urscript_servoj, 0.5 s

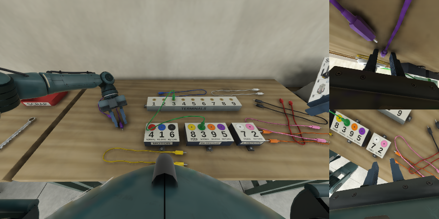R joints 119 100 -87 118 109 -100 -19, 326 -415 214, 26 24 -93, 67 -74 0, 30. L joints 93 37 -118 72 139 -93 52, 423 205 16, -63 -32 -71, 45 -89 -1, 29. Torso joints 348. Base. Head 0 46. Camera 110 0 428, 70 0 -72, 0 -100 0
servoj([2.0692, 1.7424, -1.5264, 2.0516, 1.8967, -1.7389, -0.3275]) # right
rq_move(187) # right
servoj([1.6316, 0.6400, -2.0612, 1.2519, 2.4186, -1.6240, 0.9055]) # left
rq_move(187) # left
set_torso([0.348])
set_base([0.000, 0.000, 0.0000])
set_head([-0.0001, 0.7981])

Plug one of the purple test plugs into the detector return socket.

servoj([2.0699, 1.7418, -1.5255, 2.0526, 1.8971, -1.7397, -0.3258]) # right
servoj([1.6315, 0.6419, -2.0612, 1.2580, 2.4139, -1.6210, 0.9104]) # left
rq_move(253) # left
set_head([0.0022, 0.7969])
